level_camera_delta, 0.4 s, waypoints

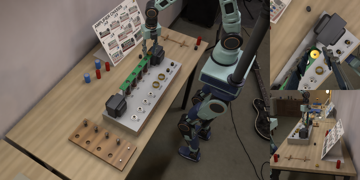R 80 1013 1075, 0 100 0, 93 0 36, 46. Base. Camera 2040, 0 79 62, 100 0 0

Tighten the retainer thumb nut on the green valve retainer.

R500500500500403499500 B500500500
